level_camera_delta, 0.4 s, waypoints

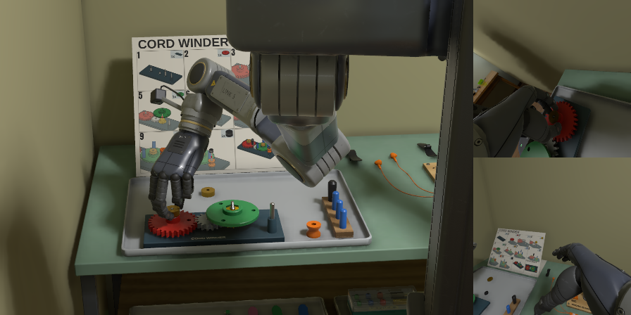R 361 410 1309, -65 72 26, -1 -35 94, 96, tips 15 -12 123, 21 106 124, 4 106 125, -13 107 122, -28 104 102. L -121 641 1259, 0 100 0, 52 0 85, 24, tips 15 -27 124, 24 -66 126, 6 -67 126, -10 -40 66, -21 -39 60. Base. Camera 1499, 0 40 92, 100 1 0

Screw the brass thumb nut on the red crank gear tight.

R500500500500500500500 L501500500500510499482t501489498i498507498m500507498r500500497l501500497 B500500500
